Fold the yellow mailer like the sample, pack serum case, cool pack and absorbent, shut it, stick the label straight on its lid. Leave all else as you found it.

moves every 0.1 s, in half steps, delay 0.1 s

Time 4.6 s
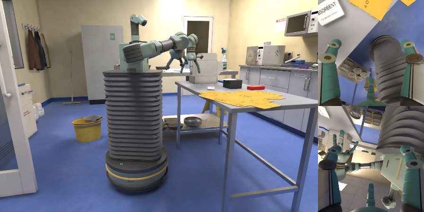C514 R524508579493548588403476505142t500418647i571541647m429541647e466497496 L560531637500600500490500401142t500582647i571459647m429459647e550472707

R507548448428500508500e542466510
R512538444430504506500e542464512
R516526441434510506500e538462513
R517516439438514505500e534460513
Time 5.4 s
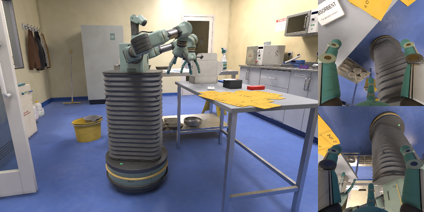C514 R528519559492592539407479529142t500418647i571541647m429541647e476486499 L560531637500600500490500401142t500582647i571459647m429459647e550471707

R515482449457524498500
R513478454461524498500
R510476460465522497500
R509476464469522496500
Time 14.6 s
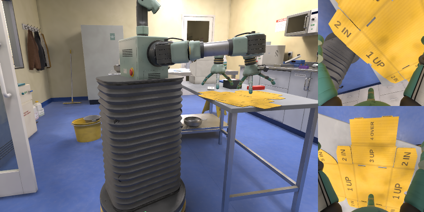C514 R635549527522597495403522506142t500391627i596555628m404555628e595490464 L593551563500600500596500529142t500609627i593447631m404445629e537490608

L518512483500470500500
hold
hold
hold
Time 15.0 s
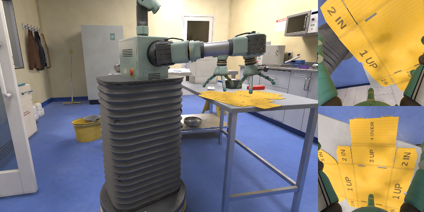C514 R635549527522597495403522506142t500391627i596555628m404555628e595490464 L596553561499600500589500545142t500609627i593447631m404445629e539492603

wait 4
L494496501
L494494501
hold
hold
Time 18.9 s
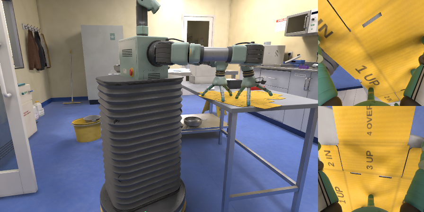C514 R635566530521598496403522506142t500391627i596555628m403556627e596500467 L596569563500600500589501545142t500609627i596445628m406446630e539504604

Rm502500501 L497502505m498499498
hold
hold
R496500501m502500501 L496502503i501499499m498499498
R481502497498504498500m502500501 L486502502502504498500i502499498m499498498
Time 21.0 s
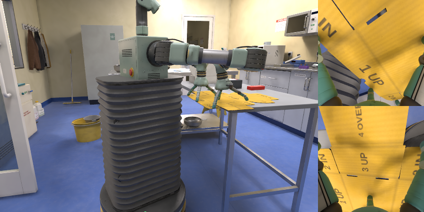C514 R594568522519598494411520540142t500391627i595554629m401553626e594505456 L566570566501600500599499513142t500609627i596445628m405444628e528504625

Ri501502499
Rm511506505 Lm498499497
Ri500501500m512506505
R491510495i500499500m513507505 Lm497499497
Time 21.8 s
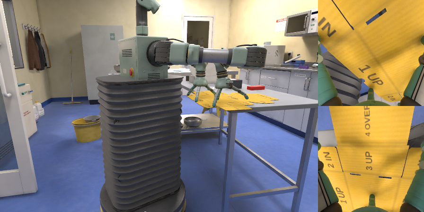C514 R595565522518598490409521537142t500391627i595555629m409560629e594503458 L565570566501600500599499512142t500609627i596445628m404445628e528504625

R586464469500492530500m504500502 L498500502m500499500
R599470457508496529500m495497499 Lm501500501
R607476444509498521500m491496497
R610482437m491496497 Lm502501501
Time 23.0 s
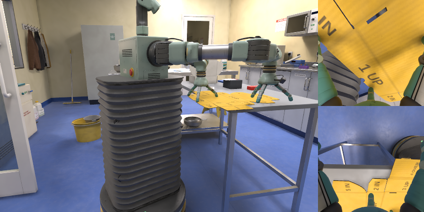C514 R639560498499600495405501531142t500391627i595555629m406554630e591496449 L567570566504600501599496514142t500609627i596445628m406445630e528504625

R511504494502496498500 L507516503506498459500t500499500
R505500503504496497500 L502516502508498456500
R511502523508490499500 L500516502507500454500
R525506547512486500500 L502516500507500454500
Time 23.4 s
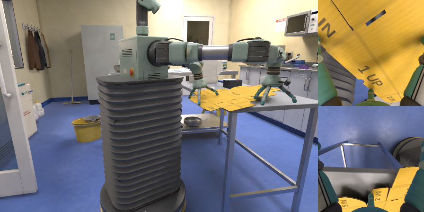C514 R642561497500600496404501529142t500391627i595555629m406554630e592497449 L570573567524597504596475515142t500608627i596444628m403444627e527506627

R540510569516480502500m498501498 L502516500507500452500t500501500e496510503
R553510583520478501500m497502498 L504516499505500455500m502501501e505484495
R551508587524480500500 L502512500505500467500m502502502e509478493
R542504581524482500500m499501499 L500506500501500482500m502502502e509476491
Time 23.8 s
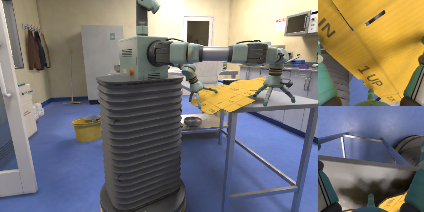C514 R648563507499600505402498519142t500391627i595555629m404556628e594499456 L571575567546588508587453514142t500609627i596444628m404444628e526507628

R527500559520488499500m501499501 L494500499499500506500e507474493
R514498538514490498500 L490498499496500525500e504474497
R505496521510492499500 L488494500494500539500t500499500e502478500
R502496516508494499500 L488494498493500546500m500499499
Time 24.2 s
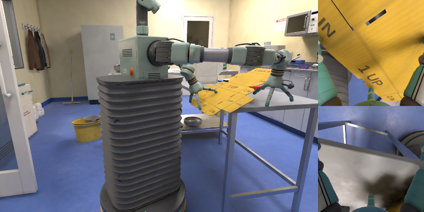C514 R653564516498599515401496512142t500391627i595555629m404555629e596501466 L571576567545589507588455514142t500610627i596445628m405446629e527503627

R501492510506494499500 L488494500493500548500
R503488508504494499500 L486496500491500550500
R501484504 L486498500493502548500m499498498
R497480505502496498500 L486500498493502546500m498498498
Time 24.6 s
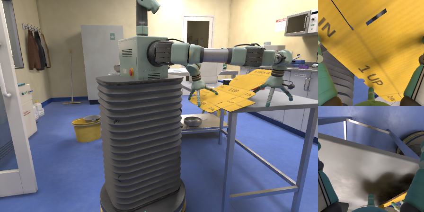C514 R654563517498598518400496508142t500391627i595555629m404555629e596502467 L569574566525597504595474515142t500610627i596445628m406446630e527499627

R471470508502488498500m500500499 L486504498494502541500
R441458513503480495500 L486506498494500541500t500498501m498498498
R413452515503476493500 L486508498494500541500
R397456515501476494500m497502497 L486508498494500541500
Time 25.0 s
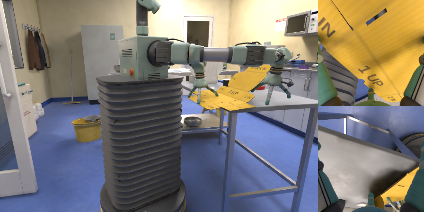C514 R650559518498598519400498502142t500391627i595555629m407553631e596500465 L568572566510600501598490516142t500610626i596445628m404444628e528498625

R390466510495482495500m496503496 L484508498494502543500
R387478502492490497500 L484508498494502543500
R388494492488498500500m497504496 Lt500497501
R401504486488504500500 Lm501501501
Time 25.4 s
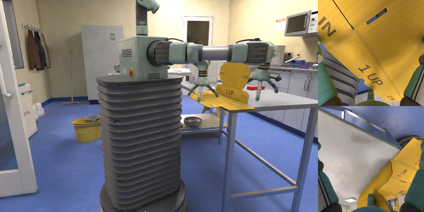C514 R634554520500599517400501493142t500391627i595555629m404553629e593498454 L568570566498600499599503516142t500610626i596445628m404444627e530496623

R454502493494502501500 L484524500496502527500t500497502
R519496503502498500500m499504497 Lt500497502
R572496512508496501500m499504497 L484526500
R600500509510498503500m499504497 Lt500496502
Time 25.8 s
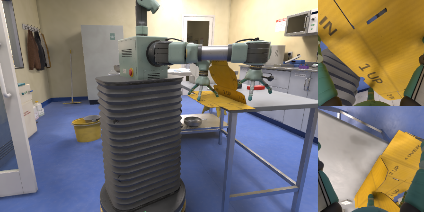C514 R628554519500599514400501495142t500391627i595555629m404555628e592498449 L568569566496600498599504516142t500610626i596445628m405445629e530496623

R606514503508504503500
R604522495505510503500
R598532490503516504500 Lt500496502
R589536487499520504500 Lt500495502
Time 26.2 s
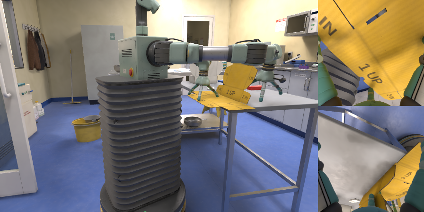C514 R643557519498598519400498497142t500391627i595555629m406556629e594499457 L568569566496600498599504516142t500610626i596445628m405445629e530496623

R563528489498518502500m497501497
Rm498499499 L484526500498502527500
Lt500496502
hold
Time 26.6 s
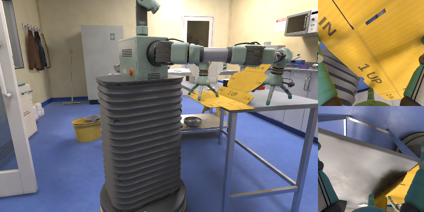C514 R653561518497598518400496505142t500391627i595555629m405556629e596500467 L568569566496600498599504516142t500609627i596445628m405445629e530496623

R500498500
hold
Lt500496503
L484526500498502525500
L494520503500500516500
L507508505501498506500
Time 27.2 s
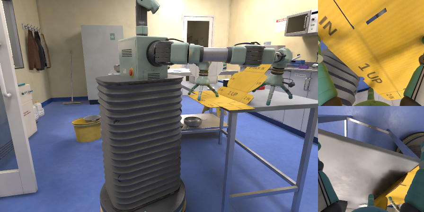C514 R653561518498598518400497506142t500391627i595555629m405555628e596501467 L568569566496600498599504516142t500610626i596445628m405445629e530496623

L513490506502498500500
L512470512502498498500
L496466543501500496500
L477470576501500494500t500501500
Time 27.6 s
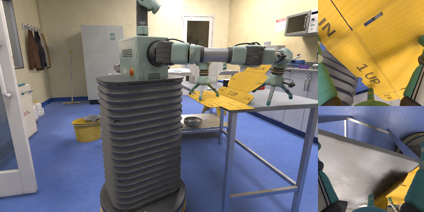C514 R654561518498598518400497506142t500391627i595555629m405555628e596501467 L570568567499600500598501517142t500606629i596445628m405445629e530495623

L461484605501500494500t500503498
L453492618501500492500t500503498
L451496622501500492500t500502498
L451496622503500492500
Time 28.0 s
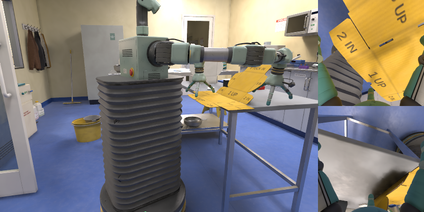C514 R654561518498598518400497506142t500391627i595555629m405555628e596500467 L565565582503600500598497517142t500608628i596445628m405445629e522492634

L453496622503500492500
L451496622503500492500
L453498622503500492500
L453504618501500492500
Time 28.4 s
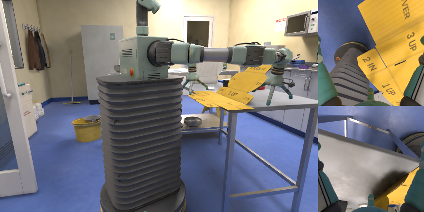C514 R654561518498598518400497506142t500391627i595555629m405555628e596500467 L559565600508600501598492517142t500608627i596445628m405445629e508491647

L463522592501500494500
L479540562
L499542533
L514534516
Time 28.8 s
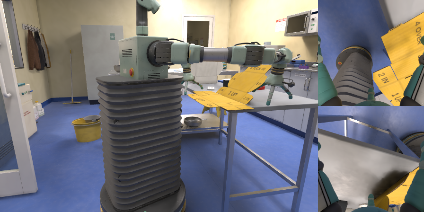C514 R653561518498598518400497506142t500391627i595555629m405555628e596500467 L554568614511599501598489517142t500608627i596445628m405445629e494492656

L511528506501500506500
L500526500498500514500
L488526498497500521500
L481526497496500525500
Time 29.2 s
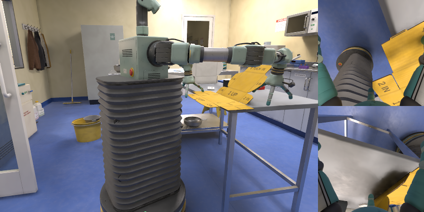C514 R654561518498598518400497506142t500391627i595555629m405555628e596500467 L556572616509600502598491517142t500609627i596445628m405445629e495495655

L481528497496500525500
hold
hold
Lt500499501
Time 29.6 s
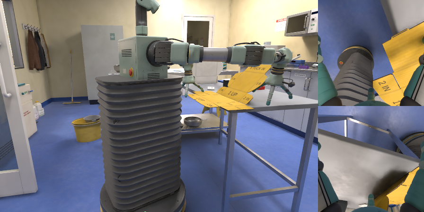C514 R653561518498598518400497506142t500391627i595555629m405555628e596500467 L555572615507600501598493517142t500610626i596445628m405445629e496495655

hold
Lt500498501
R494496503500498500500
R477482509502490498500 Lt500497502
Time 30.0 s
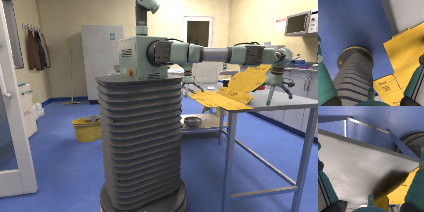C514 R653561518498598518400497506142t500391627i595555629m405555628e596501467 L555573615508600501598492518142t500611626i596445628m405445629e496495655

R454468517503482495500 Lt500497502
R428460519503480493500
R412462517499480494500 Lt500496502
R400472511495486497500
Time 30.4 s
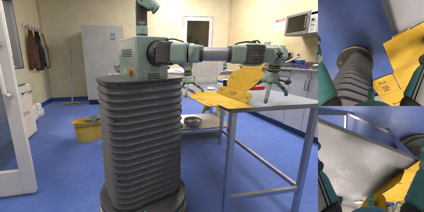C514 R647557520499598520400499498142t500391627i595555629m405555629e595499462 L555573615508600501598492518142t500611626i596445628m405445629e496495655

R398480505492492497500
R396492495488498500500 Lt500496502
R397502489486504500500
R400514482486512502500m500501500 Lt500496502
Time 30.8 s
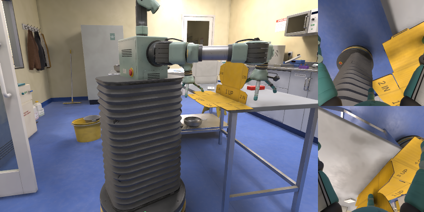C514 R632554520500599515400501494142t500391627i595555629m404554629e593498453 L555572615508600501598492518142t500610626i596445628m405445629e496495655

R404522480486518502500
R409530475484526502500
R415534474482532501500m502501501 Lt500496502
R423540471478536501500
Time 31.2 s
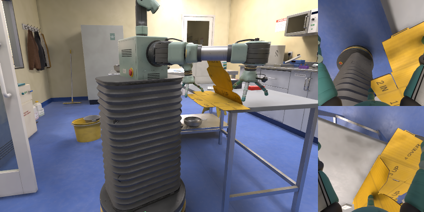C514 R618557516500600509400500504142t500391627i595555629m402556626e591498447 L555572615508600501598492517142t500609627i596445628m405445629e496495655

R429542470478538499500m504499503
R437544473478536499500
R446546476480530499500m505499504 Lt500496503
R457558482480520501500m508499506
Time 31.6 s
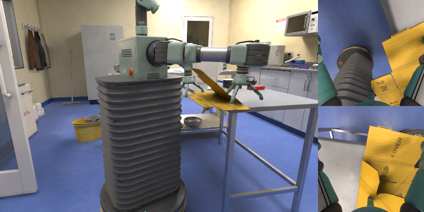C514 R608561512501600502403500524142t500391627i595555629m399555624e589500444 L555572615508600501598492517142t500609627i596445628m405445629e496495655

R470564488m511499508
R479560493m515500510
R487550496m517500512
R506518497476488500500m520499513
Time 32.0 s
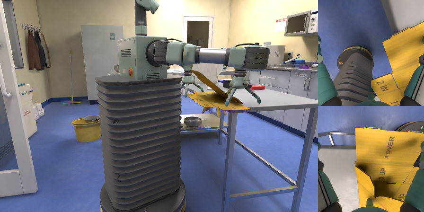C514 R605564511500600506406498533142t500391627i595555629m395555621e588503440 L555572615507600501598492517142t500610626i596445628m405445629e496495655

R526486498478482499500m522499514
R552466496482474499500m522497515
R573456489486470498500m520499511
R586446479485474496500m513501505 Lt500495503
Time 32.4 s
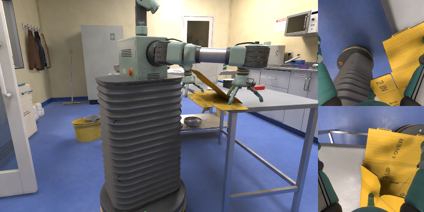C514 R609562511499600504404498527142t500391627i595555629m410553632e588502441 L555573615508600501598492517142t500610626i596445628m405445629e496495655

R588438467481482495500m506502502
R584436449473494494500m501503500 Lt500494504
R577436434469506494500m496502498
R561436420465514493500m494503497
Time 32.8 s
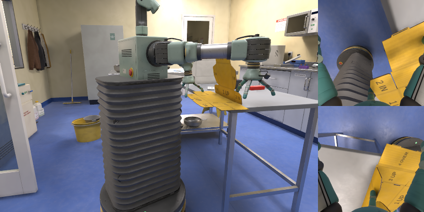C514 R622553505501600495402502518142t500391627i595555629m417556635e590495445 L555572615508600501598492517142t500609627i596445628m405445629e496495655

R542438415465518493500m492501496
R497444426469516492500m491499496
R453454444477512493500m493498497
R415472474490504497500
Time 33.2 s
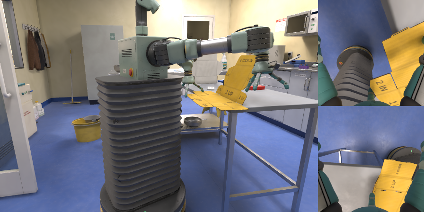C514 R628544492503597478404509525142t500391627i595555629m407556630e590486446 L555572615508600501598492517142t500609627i596445628m405445629e496495655

R393492504500496500500
R385512531509488505500
R391522544515486506500
R419520540513488506500 Lt500494504
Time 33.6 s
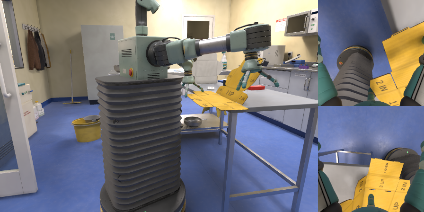C514 R612543492504597477403510523142t500391627i595555629m404556629e587485440 L555572615508600501598492517142t500609627i596445628m405445629e496495655

hold
hold
hold
hold
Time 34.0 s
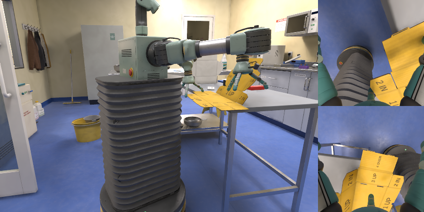C514 R605545496503598482402506520142t500391627i595555629m404556629e587488439 L555572615508600501598492517142t500609627i596445628m405445629e496495655

hold
hold
Lt500493505
R500498502
R503500504
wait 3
